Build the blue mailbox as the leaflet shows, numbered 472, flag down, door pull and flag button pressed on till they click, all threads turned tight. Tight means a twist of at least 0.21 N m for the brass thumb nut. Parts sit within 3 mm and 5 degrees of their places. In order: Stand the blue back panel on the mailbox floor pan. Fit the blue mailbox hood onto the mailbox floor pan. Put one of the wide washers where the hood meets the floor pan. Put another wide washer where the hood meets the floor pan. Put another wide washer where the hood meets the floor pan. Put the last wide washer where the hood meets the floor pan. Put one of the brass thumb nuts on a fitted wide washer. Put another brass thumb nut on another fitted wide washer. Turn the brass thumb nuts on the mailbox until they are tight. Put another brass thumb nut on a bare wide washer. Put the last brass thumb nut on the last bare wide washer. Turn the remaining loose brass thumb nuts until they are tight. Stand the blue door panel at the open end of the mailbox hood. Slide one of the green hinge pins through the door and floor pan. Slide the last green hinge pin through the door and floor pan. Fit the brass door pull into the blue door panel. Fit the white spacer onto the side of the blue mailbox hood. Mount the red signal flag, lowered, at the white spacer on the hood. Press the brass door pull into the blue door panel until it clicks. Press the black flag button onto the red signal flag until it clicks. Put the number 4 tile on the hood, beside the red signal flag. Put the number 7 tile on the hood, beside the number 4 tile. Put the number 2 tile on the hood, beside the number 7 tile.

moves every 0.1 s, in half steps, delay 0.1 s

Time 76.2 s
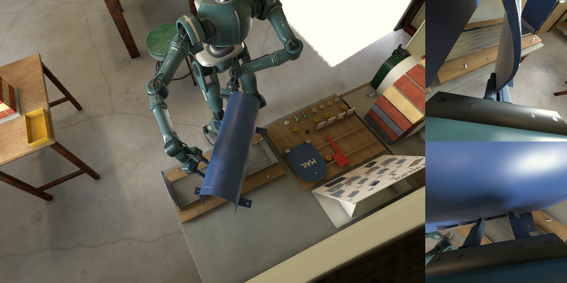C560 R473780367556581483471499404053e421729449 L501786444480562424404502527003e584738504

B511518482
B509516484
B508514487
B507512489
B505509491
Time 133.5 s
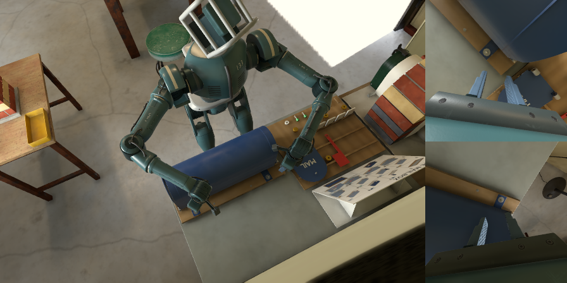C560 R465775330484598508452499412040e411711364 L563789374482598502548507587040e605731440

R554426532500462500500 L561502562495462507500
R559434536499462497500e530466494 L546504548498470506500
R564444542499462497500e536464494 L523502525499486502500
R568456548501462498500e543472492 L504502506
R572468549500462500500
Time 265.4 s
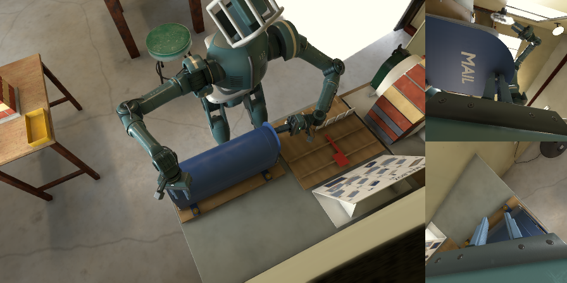C560 R454742325512596473402516512036e404705398 L550762403405501470499400500007e631757489

hold
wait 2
L496504499
L492510497501500498500
L490514499
L492514497501500498500
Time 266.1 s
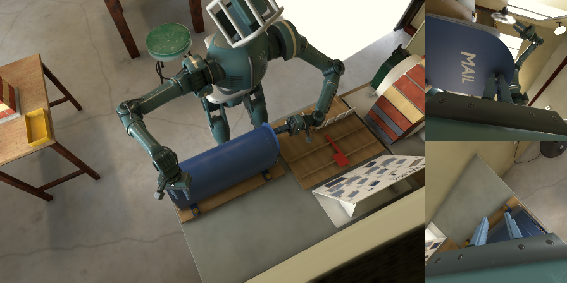C560 R454742325512596473402516512036e404705398 L548764403404502470498400500007e631758488

L494514498
L494512498
L496510499
L496510499
L496508499
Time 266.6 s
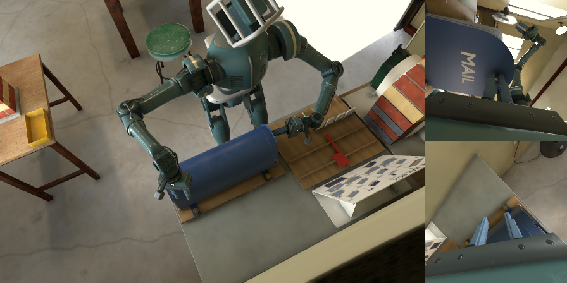C560 R454742325512596473402516512036e404705398 L548767403404502470497400500007e630760488

L496508499
hold
hold
L496504501501500498519
hold
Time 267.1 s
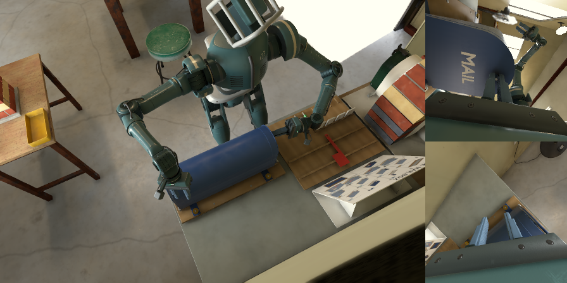C560 R454742325512596473402516512036e404705398 L548768403404502470498400500007e630760488

hold
hold
hold
hold
L500498500
L516498508
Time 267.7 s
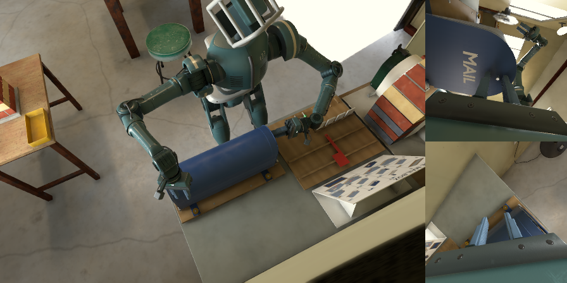C560 R454742325512596473402516512036e404705398 L548769403405503470497400499026e630760488

L536500517499502497500
L551508529498504487500
L553516536497506473500
L550522539496510464500
L543528539496512464503
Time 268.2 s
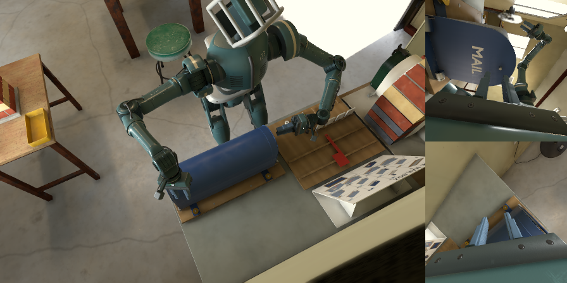C560 R454742325512596473402516512036e404705398 L558771409405515473484401501026e635752495

L537530539496512464500e523454519
L533532539496512464500
L533532537496512464500
L533534537496514464500
L531534537497516467500
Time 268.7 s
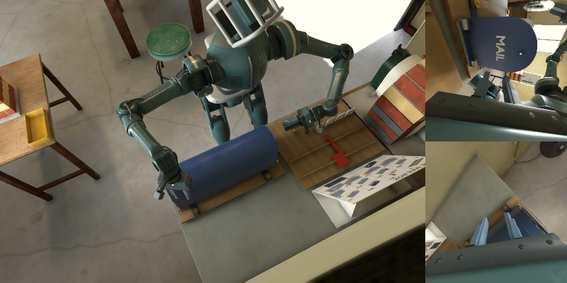C560 R454742325512596473402516512036e404705398 L568779420412544482454412508029e640742500

L529534538497516467500
L530532536498516465500
L530532536498516465500
L532532535499518468500
L532530535501518468500
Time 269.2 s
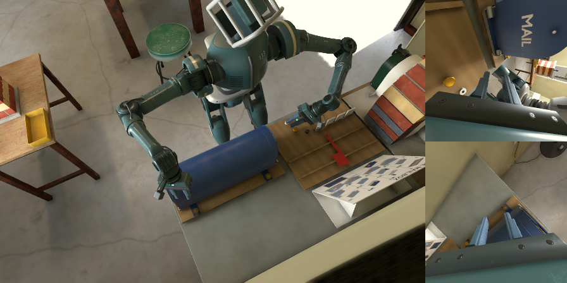C560 R454742325512596473402516512036e404705398 L576787430428569493431430519029e641737503

L530530534501520468500
L530530534501520468500
L532530535501520468500
L532530535501520468500
L533526533503520469500
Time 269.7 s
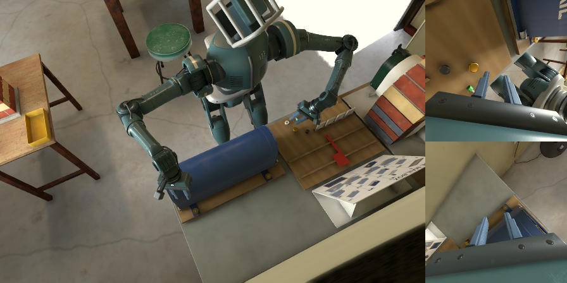C560 R454742325512596473402516512036e404705398 L584795439451587505418452532029e642735504

L533526533505522468500
L531526532504522470500
L531528532504522470500
L529530532506522470500
L525530526506528472500
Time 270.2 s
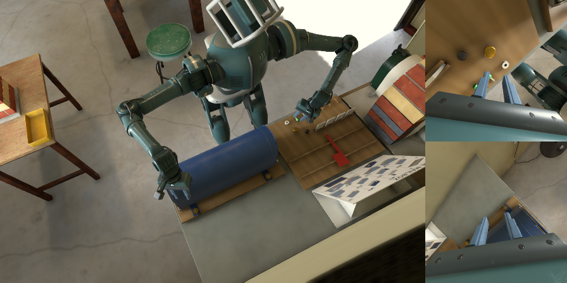C560 R454742325512596473402516512036e404705398 L593802448479596516416474547029e642736502

L516518514497558490500e500502483
L505506504492590510500
L502500501491606520500
L500500500489612524500
L500500500487612523500
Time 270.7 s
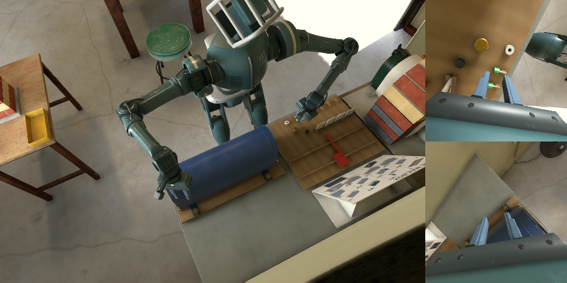C560 R454742325512596473402516512036e404705398 L595806451491597520456478587029e642736500

L500500500487612523500
L500500500487612523500
L500500500488612521500
L500500500488612521500
L498500499490604522500e503490492
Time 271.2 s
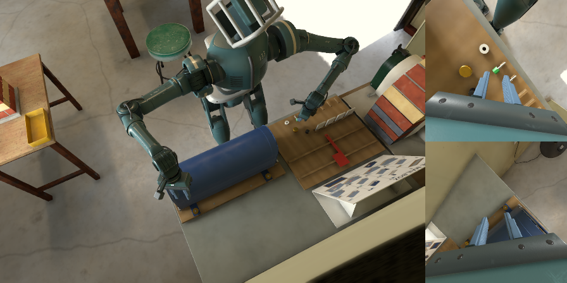C560 R454742325512596473402516512036e404705398 L595806451491598520563490577029e642735500

L500500500495566515500
L500498500498526506500
hold
L500500500
hold
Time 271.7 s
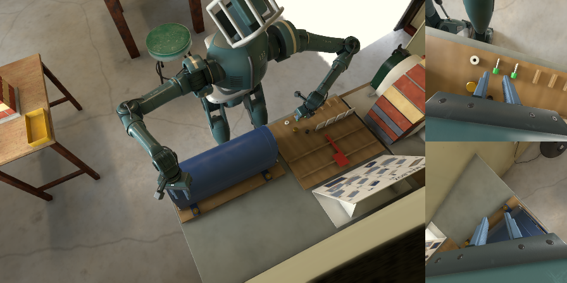C560 R454742325512596473402516512036e404705398 L595806451490597520589499546029e642734499

hold
L499514502500504500500
L497530503500508500500
L497538503500508500500
L499538502
L500532500
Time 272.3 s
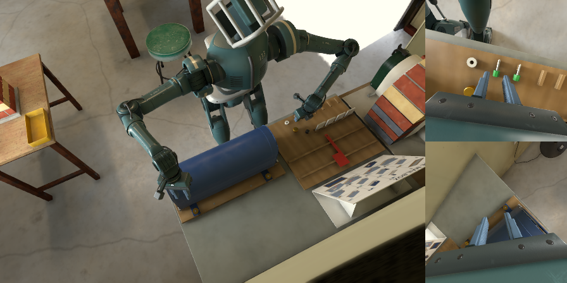C560 R454742325512596473402516512036e404705398 L595812451491597521591499542029e642736498

L500522500
L500512500
L500504500
hold
L500498500500500500480
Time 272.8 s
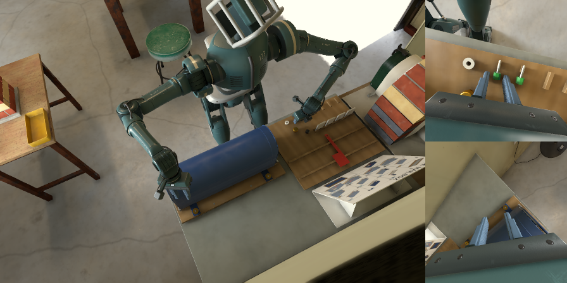C560 R454742325512596473402516512036e404705398 L595816451492597521591499542029e641738497

hold
hold
hold
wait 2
L500492500500500500494
L501480496
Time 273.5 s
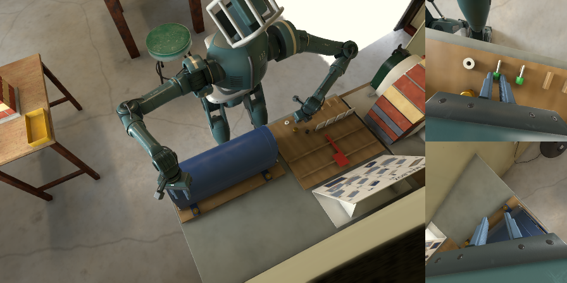C560 R454742325512596473402516512036e404705398 L595816451492597521591499542015e641738497

L502454475
L504436453499500502500
L499440425500502506500
L490460409499502508500
L478478401499500510500
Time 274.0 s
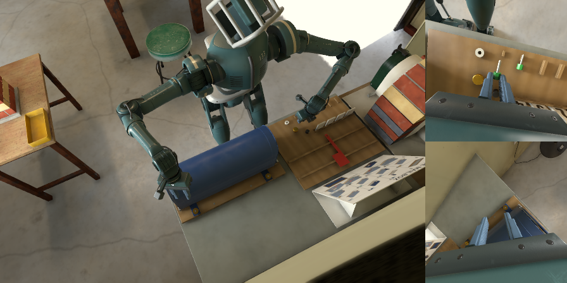C560 R454742325512596473402516512036e404705398 L595804442489597520591501542015e642736492

L468488399498500512500
L461496401497502514500
L458502402496502516500
L456506404493500519500
L454510403493500521500
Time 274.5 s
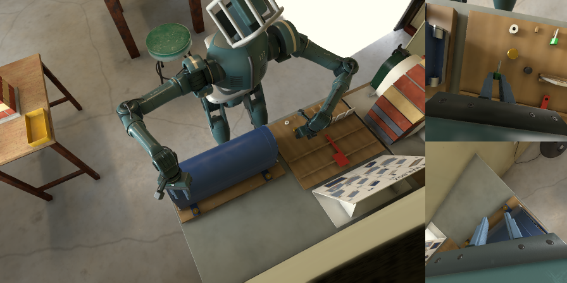C560 R454742325512596473402516512036e404705398 L586801413477595519590514541015e633742467

L454514403492498523500e458518438
L454514403489498524500
L453516405485498524500
L453520407482496526500
L456522416482496526500
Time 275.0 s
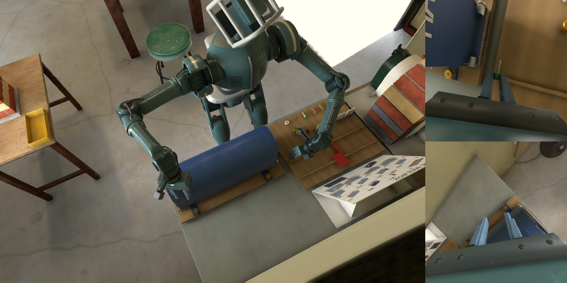C560 R454742325512596473402516512036e404705398 L574805387457590510584537539015e621748452

L457520429484496522500
L461518454486496516500
L467514480487496512500
L478508496490496509500
L490504505
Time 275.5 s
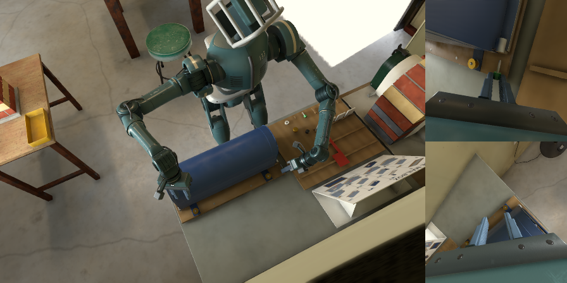C560 R454742325512596473402516512036e404705398 L564809375442582497576555535015e614754449

L495500507497500503500
hold
hold
hold
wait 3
L499502504499498502500
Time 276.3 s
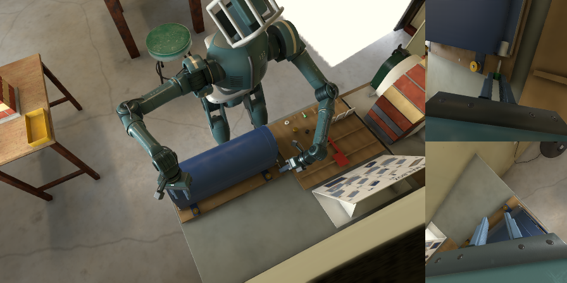C560 R454742325512596473402516512036e404705398 L563809375441580495575557534015e615755450

L497502508
L497502509499500502500
L495500507
L495500509
L494500511
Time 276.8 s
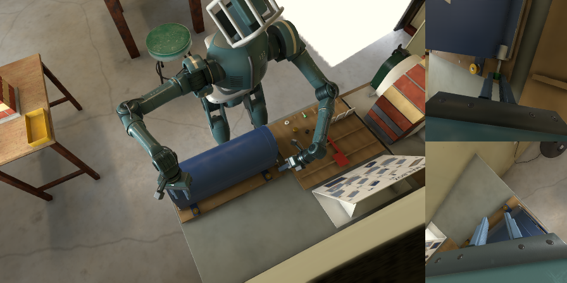C560 R454742325512596473402516512036e404705398 L562810377440580494574558535015e616756452

L495500513e510496508
L496500511
L498500506
hold
hold
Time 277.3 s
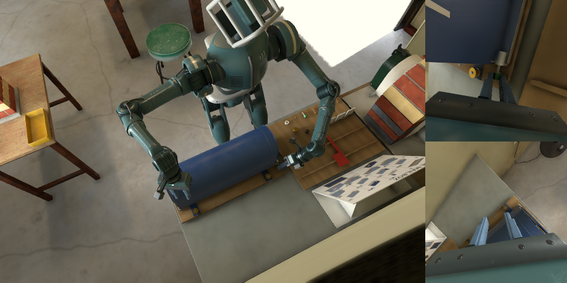C560 R454742325512596473402516512036e404705398 L561810380440580494574558535015e617755453

L495500507
L493500514
L494500517
L495500515
L497500509
L496500505
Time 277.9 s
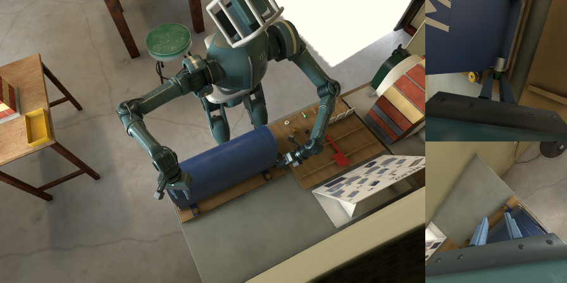C560 R454742325512596473402516512036e404705398 L560810383440580494574558535015e619756456

hold
hold
hold
L500500500500500500510
L500500500500500500508
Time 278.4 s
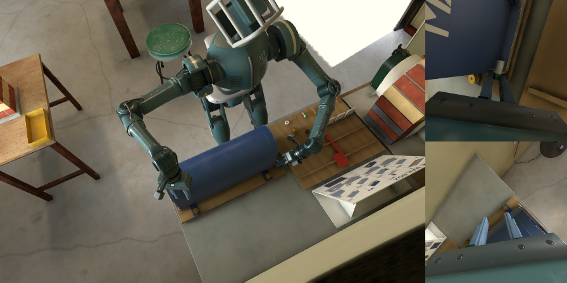C560 R454742325512596473402516512036e404705398 L559810383440580494574558535015e619756456

hold
hold
L506498494
L515494482
L530474481501500496500
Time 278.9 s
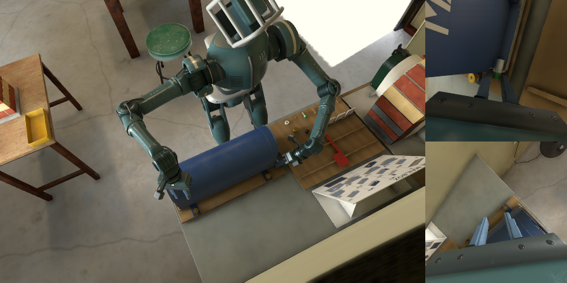C560 R454742325512596473402516512036e404705398 L561809382440580494574558535023e618755455

L547446493507500486500
L570436512512500479500
L587446529513500475500
L602468541516500474507e543452522
L608486543516500474500e538458524
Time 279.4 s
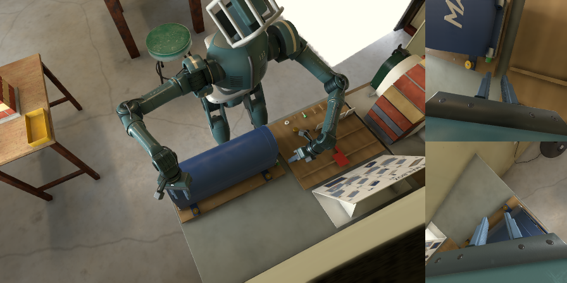C560 R454742325512596473402516512036e404705398 L577797385453588501581543539023e624747455

L586496533511500481500
L543500515
L509500503501502496500
hold
hold
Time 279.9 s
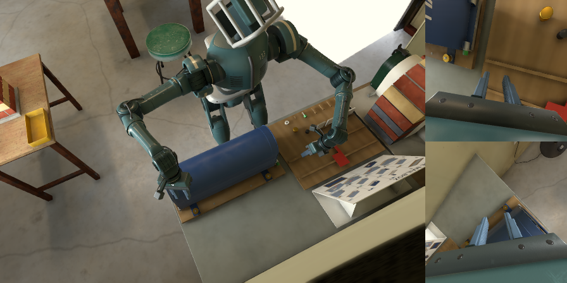C560 R454742325512596473402516512036e404705398 L591795390463593507586531541030e630741459

hold
hold
B497500500
B487502500
L499500502 B473505499
B460508498
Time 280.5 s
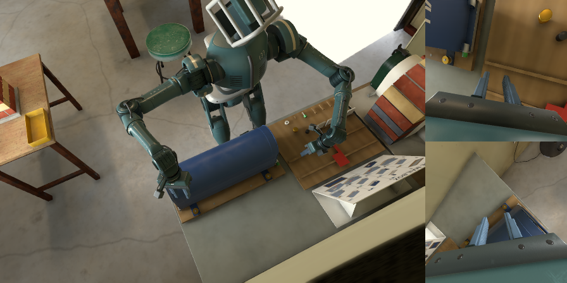C560 R453742329512596474402516512036e403705403 L589796395463593508586530541030e628741464

B449511498
B442512499
B439512499
B440512498
B445511498
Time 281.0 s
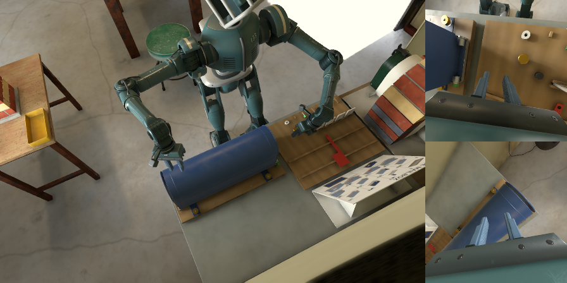C560 R444742360512596473402516513036e395705434 L582796424464593508586531540030e621741492

B452510498
B463508499
B476505499
hold
hold
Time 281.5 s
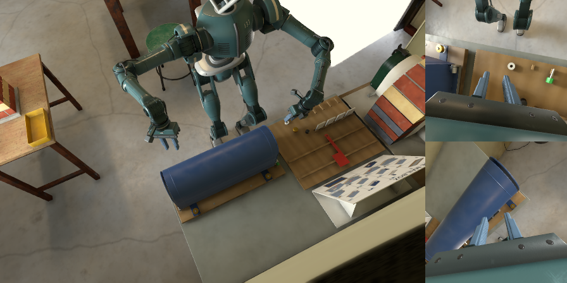C560 R439741378512595473402516513036e391705451 L577795441464593507586531540030e617741509

hold
hold
hold
hold
hold
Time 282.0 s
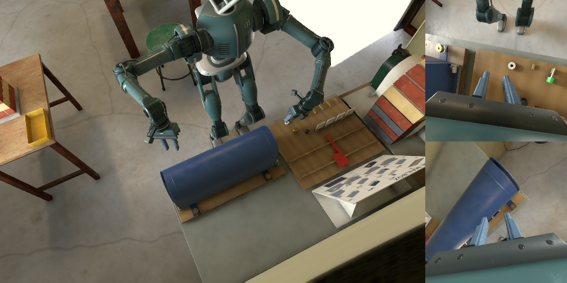C560 R440742376512596473402516513036e391705451 L577796440464593508586531540030e617741508

hold
L546506519506500489500
L591512537510500478500
L610518548512498472500
L601522551512500472500
L584526549511500476500
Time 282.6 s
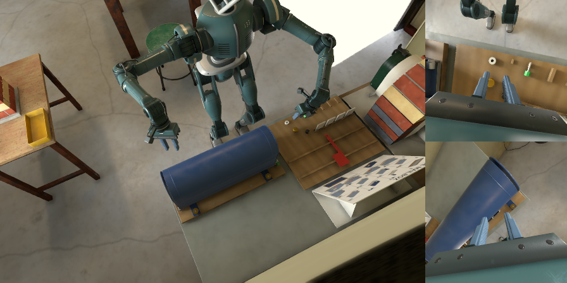C560 R440742377512596473402516513036e391705451 L595798449478596514589514542030e622738515

L564530542507500479500
L537528528505500485500
L516522514
L506512506503500497500
L503506503
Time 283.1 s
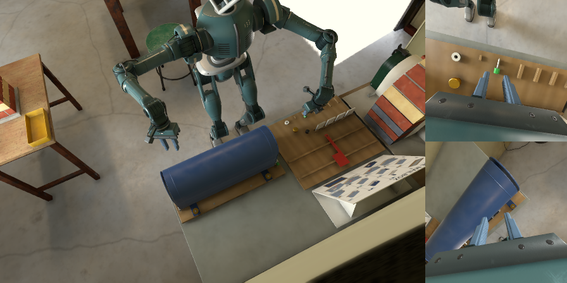C560 R440742376512596473402516513036e391705451 L606805457490598520590500543030e623738519

hold
hold
hold
L498516499e499498497
L498530499501500498500
L500538500
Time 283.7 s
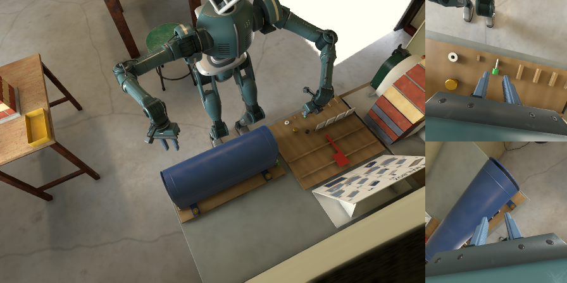C560 R440742376512596473402516513036e391705451 L607807457491597521590499543030e623739518

L500538500
L500532500
L500522500
L500512500
hold
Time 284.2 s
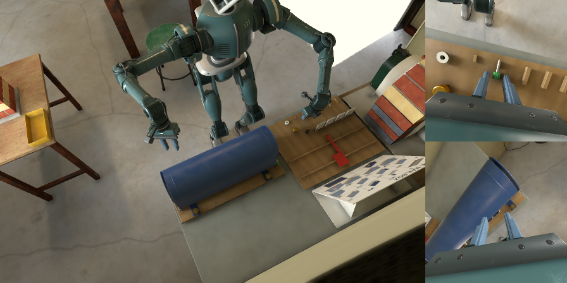C560 R440742376512596473402516513036e391705451 L607815457492597521590498543030e621742517

hold
L500500500500500500480
hold
hold
hold
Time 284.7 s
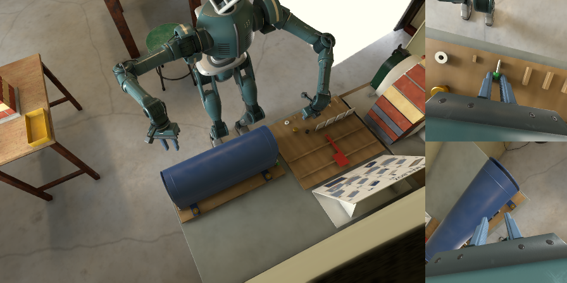C560 R440742376512596473402516513036e391705451 L607815457492597521590499543016e621742517

hold
hold
L500500500500500500494
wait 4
L500492500
L498482499498498499500
L486472493498486499500
L471470485496470499500
